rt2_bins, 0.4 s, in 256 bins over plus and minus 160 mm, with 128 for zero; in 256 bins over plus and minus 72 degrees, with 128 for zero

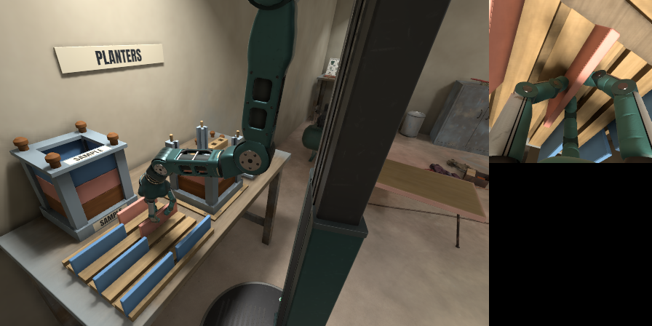R 408 -36 827, 0 0 -100, -96 29 0, 23, tips 0 -11 152, 21 12 153, -21 12 153. Base. Camera 17 504 1398, 16 -85 -50, -98 -22 6

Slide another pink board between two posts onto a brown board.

0 126 123 169 128 129 122 241 128 128 128 128 128 128 128 128 128 128 128 128
